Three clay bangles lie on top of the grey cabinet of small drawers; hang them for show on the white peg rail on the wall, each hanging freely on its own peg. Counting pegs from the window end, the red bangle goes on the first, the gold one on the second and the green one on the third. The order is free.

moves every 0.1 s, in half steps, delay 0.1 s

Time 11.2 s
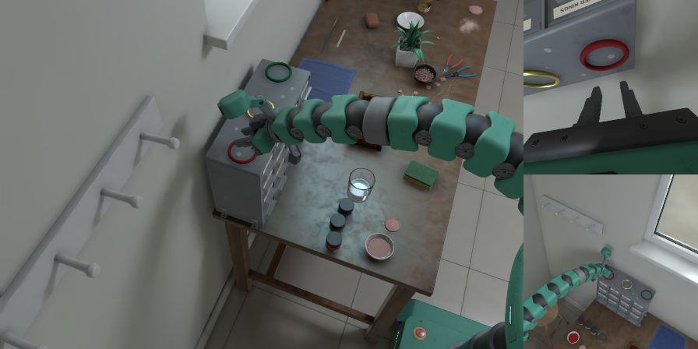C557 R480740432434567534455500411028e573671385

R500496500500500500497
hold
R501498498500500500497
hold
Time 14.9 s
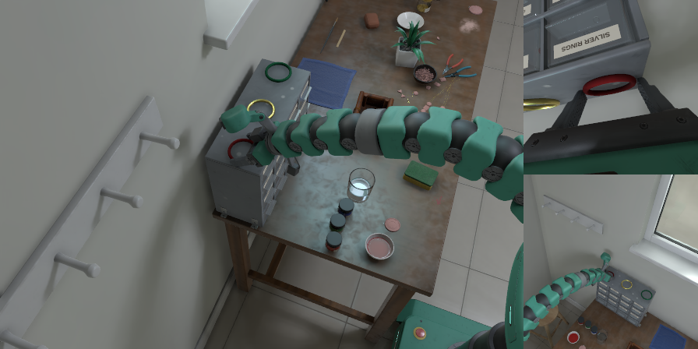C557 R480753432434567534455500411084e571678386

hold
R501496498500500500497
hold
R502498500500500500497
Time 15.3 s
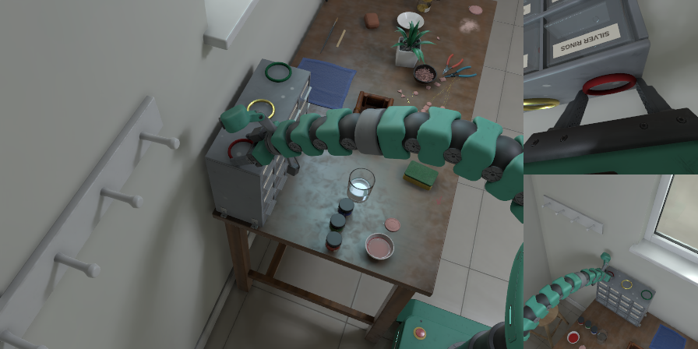C557 R480753432434567534455500411078e570678386

hold
hold
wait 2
R502486500
R502474500
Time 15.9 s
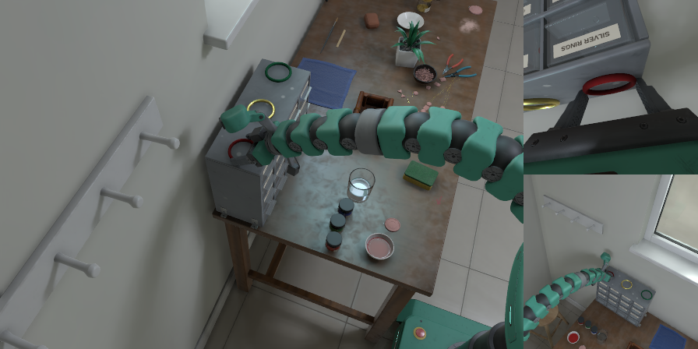C557 R480753432434567534454500411078e570678386

R502460500
R501452498
R501448498
R502452500
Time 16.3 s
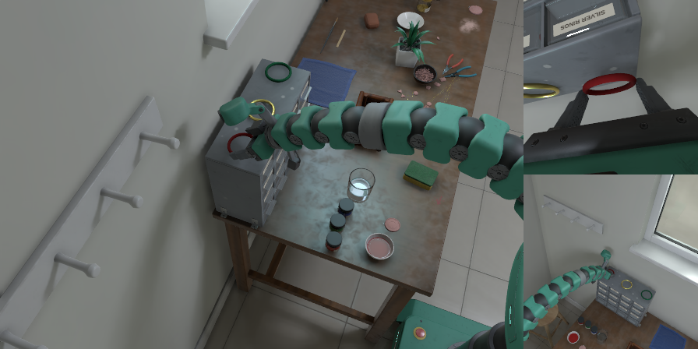C557 R480745432434567534455500411078e572674385

R502472500
hold
hold
hold
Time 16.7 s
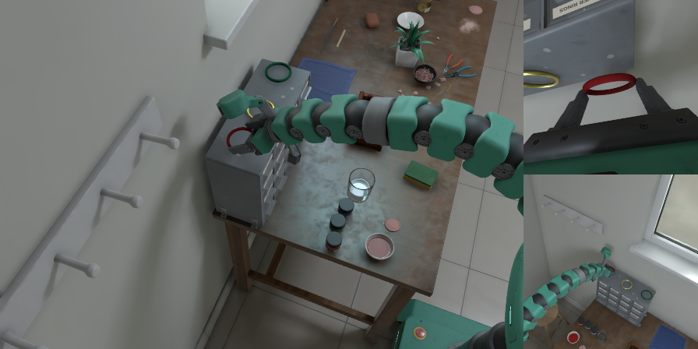C557 R480740432434567534455500411078e573671384

R502496500
hold
R502490491500498502500
R504480474503496503500
R505464455506492507500
R506452441512488514500
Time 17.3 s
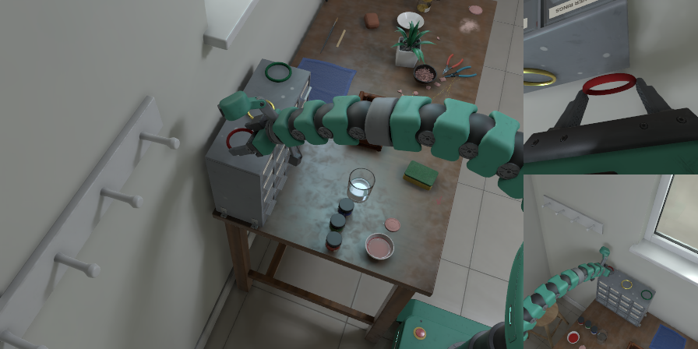C557 R480738428432566533456500410078e574669383

R501442440516486523500
R501444438519484526500
R497442441521484526500
R496438443523486527500
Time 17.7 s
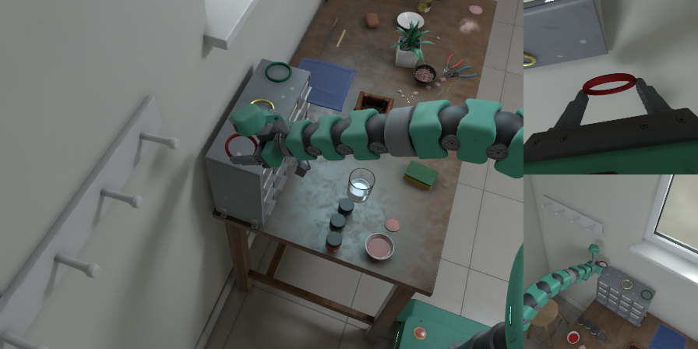C557 R480727416420550533465506406078e580662376

R497442447522488529500
R494440452522488529500
R494436454522488529500
R493440454522490529500
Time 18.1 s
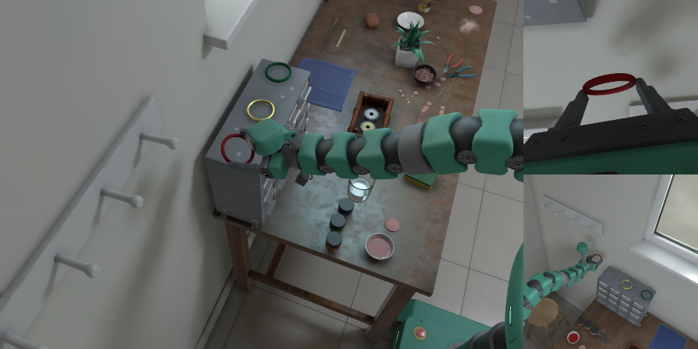C557 R479715405409527531472515405078e584659367

R492442459522492531500
R489442464522492531500
R489444466521492532500
R487444466521492532500
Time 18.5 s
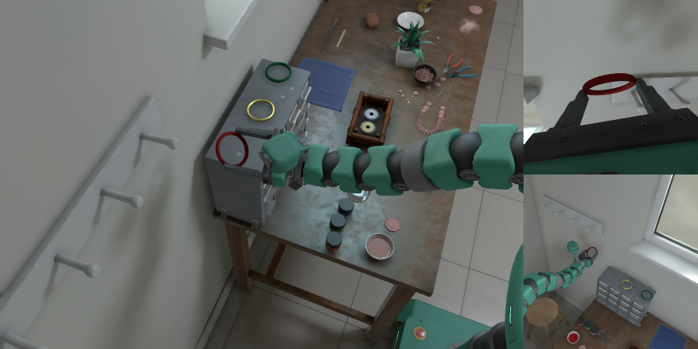C557 R477703397404501528473524407078e583661360

R483446467521494532500
R481448468521494534500
R477454467519494534500
R477456467517494535500
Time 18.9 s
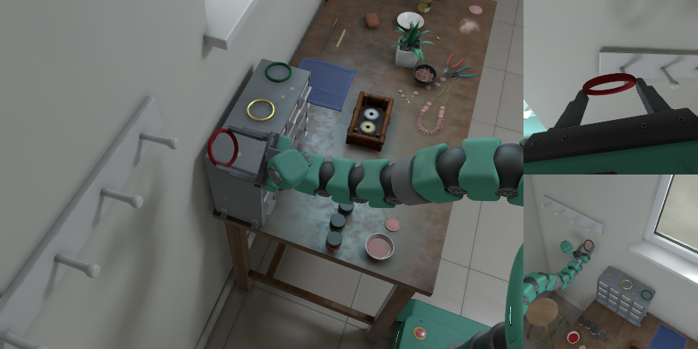C557 R474692390406475521471531409078e579666357

R477460467517496535500
R475468467517496535500
R473470466515494533500
R473470468510494531500
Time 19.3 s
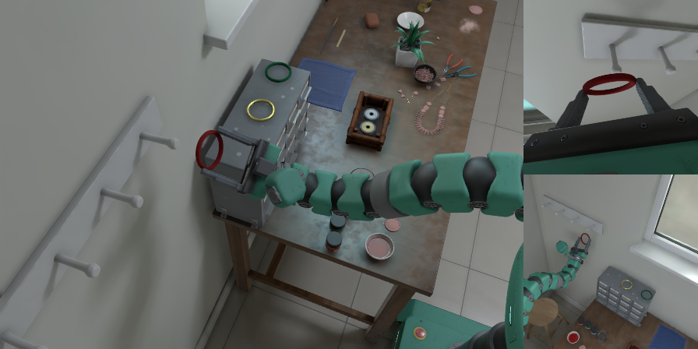C557 R469684383414451514466534412078e571676356

R476480471506494525500
R480480476505496519500
R486492487502498510500
R494494493
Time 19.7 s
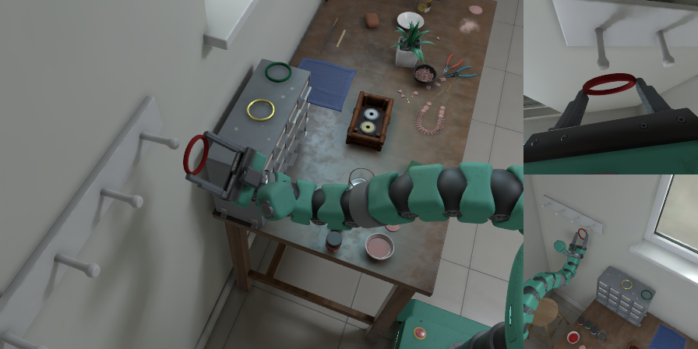C557 R464681377423437509464533413078e563686357

hold
hold
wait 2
R490492509
R476490519
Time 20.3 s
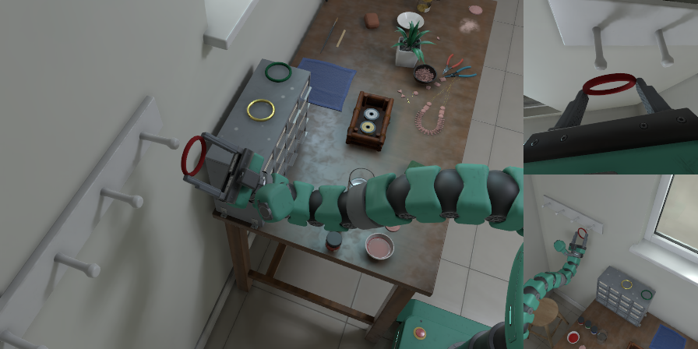C557 R463680376423437508464533413078e562687357

R462492528
R454498528
R451504527
R456512522
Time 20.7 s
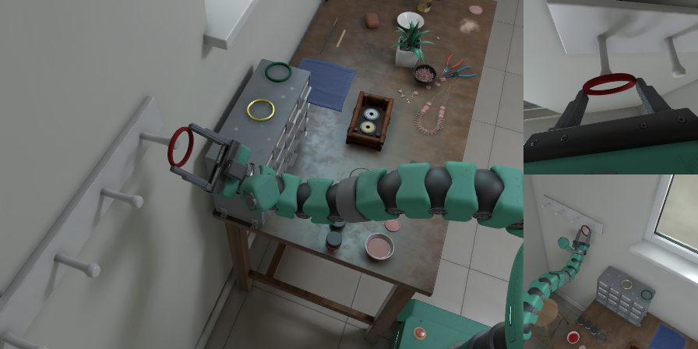C557 R455679381423437509463532413078e558691362

R470524514
R484526504
R496520501
R498510500
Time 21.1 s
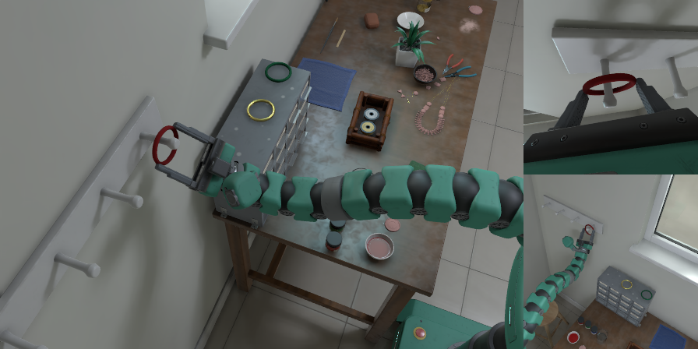C557 R448683385423437508464532413078e553700366

hold
hold
R504496499
hold
R502496500
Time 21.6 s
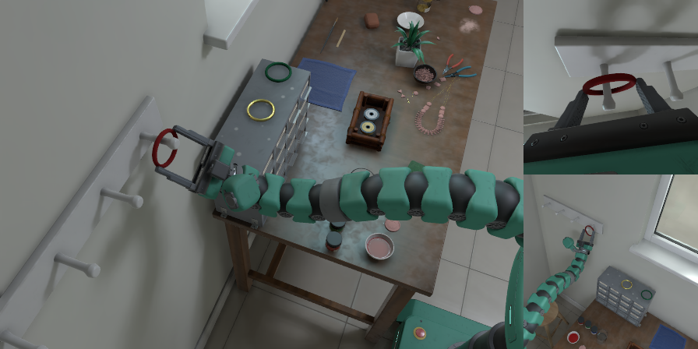C557 R448685385423437508464533413078e553701366

hold
R502496500500500500517
hold
hold
hold
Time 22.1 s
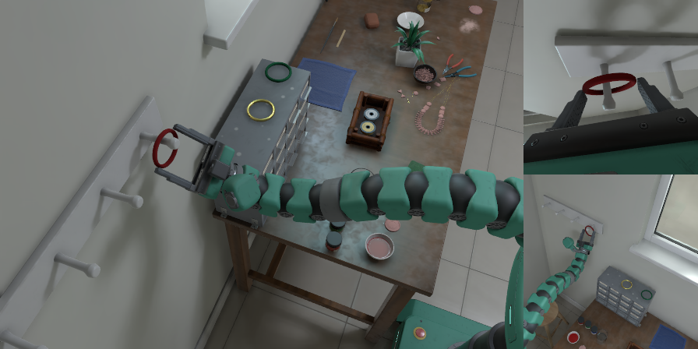C557 R448685385423437508464533413095e553701366

R508502498
R518508497
R532518494
R542528494
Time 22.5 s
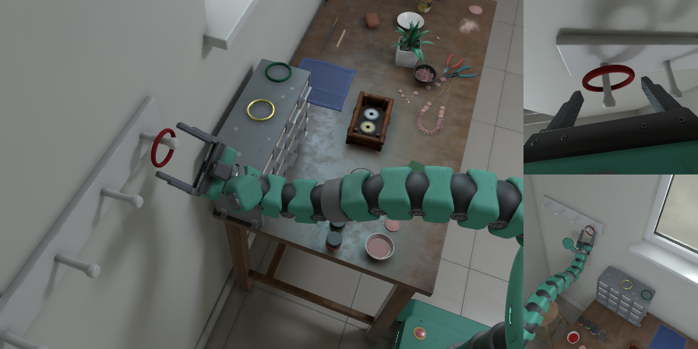C557 R450686385423436508464532413095e554701366

R543528491
R537522493
R526512496500500502500
hold
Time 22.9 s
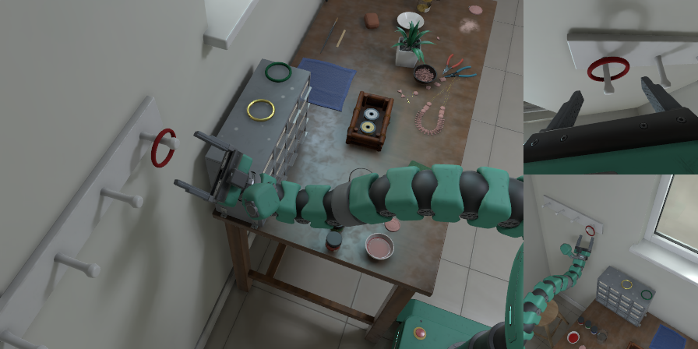C557 R458691383423437508464533413095e557699364

hold
hold
hold
R511504510500502494500
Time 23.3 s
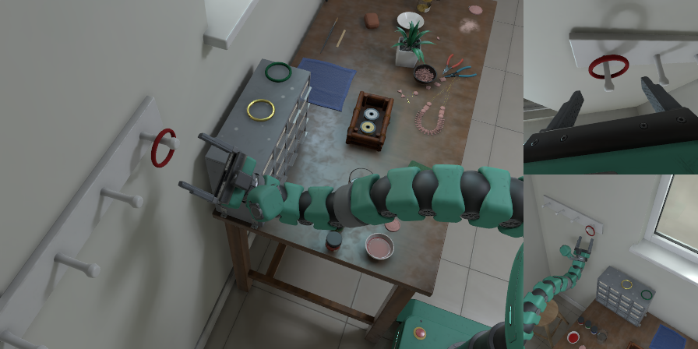C557 R459692383423436508464533413095e558699364

R522512521500504485500
R531516533498508478500
R533520539495510472500
R534522543492510469500
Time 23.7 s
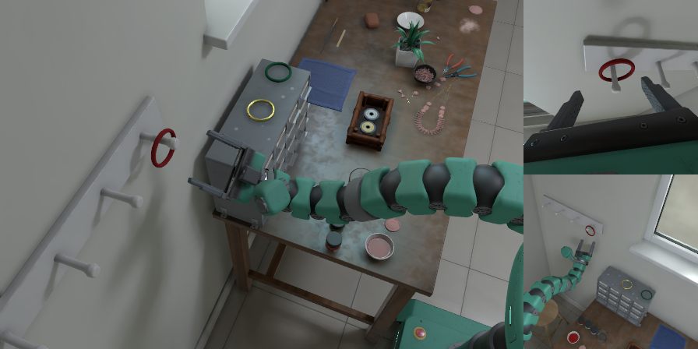C557 R463696388417446512464536414095e562694365

R534526545489510466500
R532526544487512466500
R532528545485512467500
R533530547483512465500
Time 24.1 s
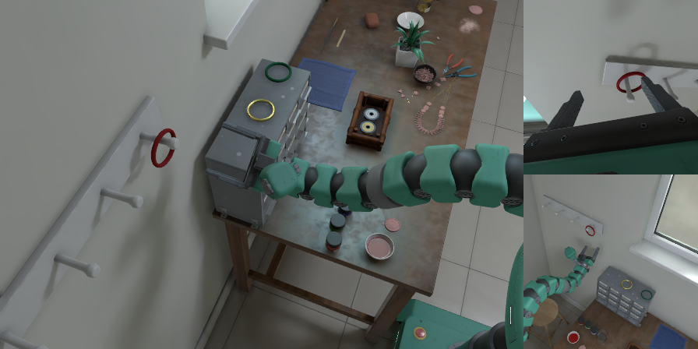C557 R470702398408468522467538414095e570682365

R536526553481512468500
R536530553480514470500
R537532557478514471497
R539536556476514471500
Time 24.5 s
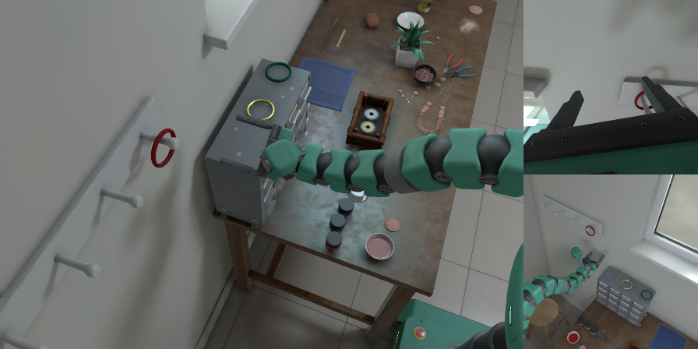C557 R477709409406493533467534412095e578672366

R540538558477514473500
R538538559477514473500
R538536560475516473500
R539534564473516476500
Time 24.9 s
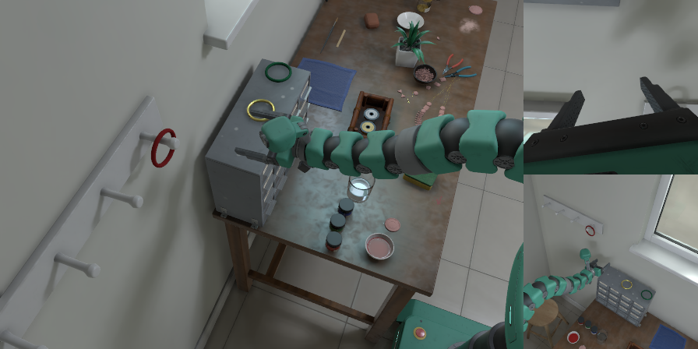C557 R485718421411518541464525410092e583665372

R537534563474516478500
R535538565474516478500
R533542566474518478500
R530542569474518480500
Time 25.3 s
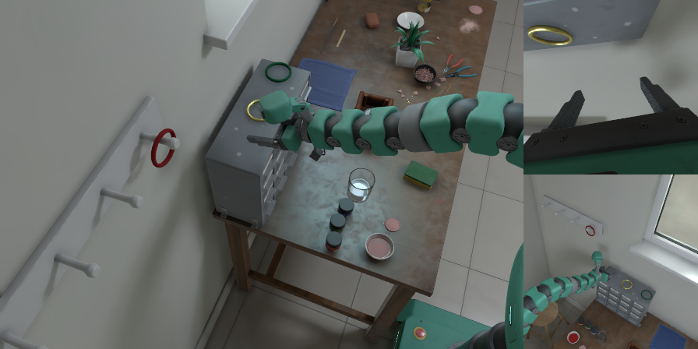C557 R492725433419538545457515411092e587662380

R525546572472518480500
R521554575472518480500
R515552575475516482500
R508548570482514488500
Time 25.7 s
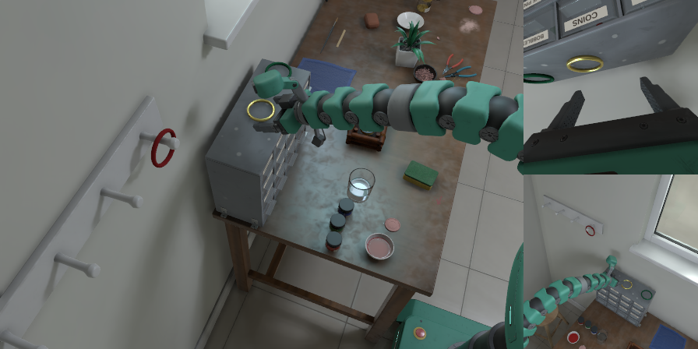C557 R497737450434560545446504416092e584665390

R502544565488512493500
R497532546495508497500
R496518532
R500508515
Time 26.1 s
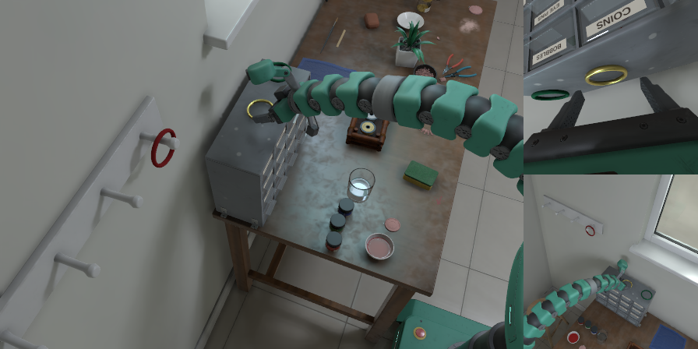C557 R497746463441567544441500420092e580674400

hold
hold
R501496498
R500498500500502500497
